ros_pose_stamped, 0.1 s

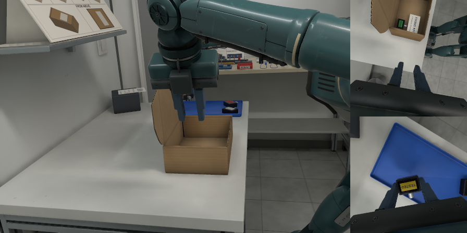R 559 -295 74, 16 -16 -97, -73 -68 -1, 49. L 414 328 201, 0 -38 -92, -100 -2 1, 26. Base. Camera 298 901 387, 24 -92 -31, -97 -23 -8
right_pose: {position: {x: 0.5585, y: -0.2952, z: 0.0743}, orientation: {x: 0.911, y: -0.396, z: 0.105, w: 0.041}}
right_gripper: {position: 0.0491}
left_pose: {position: {x: 0.4144, y: 0.3279, z: 0.2013}, orientation: {x: 0.699, y: -0.687, z: 0.138, w: 0.139}}
left_gripper: {position: 0.0260}
base: {forward: 0.0000, left: 0.0000, turn_left: 0.000}

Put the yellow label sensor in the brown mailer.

right_pose: {position: {x: 0.5270, y: -0.2551, z: 0.0833}, orientation: {x: 0.925, y: -0.364, z: 0.102, w: 0.037}}
right_gripper: {position: 0.0393}
left_pose: {position: {x: 0.4147, y: 0.3276, z: 0.2012}, orientation: {x: 0.699, y: -0.687, z: 0.138, w: 0.139}}
base: {forward: 0.0001, left: 0.0000, turn_left: 0.000}
